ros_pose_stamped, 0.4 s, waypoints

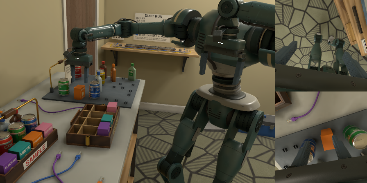R 483 -462 934, 1 1 -100, 60 -80 0, 52. L 321 145 1092, 0 0 -100, 0 -100 0, 110. Base. Camera 1029 528 1304, -64 -68 -35, -75 66 6
right_pose: {position: {x: 0.4828, y: -0.4619, z: 0.9343}, orientation: {x: -0.949, y: -0.316, z: -0.006, w: 0.001}}
right_gripper: {position: 0.0522}
left_pose: {position: {x: 0.3211, y: 0.1450, z: 1.0923}, orientation: {x: 1.000, y: 0.001, z: 0.000, w: 0.001}}
left_gripper: {position: 0.1100}
base: {forward: 0.0000, left: 0.0000, turn_left: 0.000}

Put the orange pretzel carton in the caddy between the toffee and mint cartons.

right_pose: {position: {x: 0.4790, y: -0.4850, z: 0.9343}, orientation: {x: -0.950, y: -0.313, z: -0.006, w: 0.001}}
left_pose: {position: {x: 0.3213, y: 0.1452, z: 1.0922}, orientation: {x: 1.000, y: 0.001, z: 0.000, w: 0.001}}
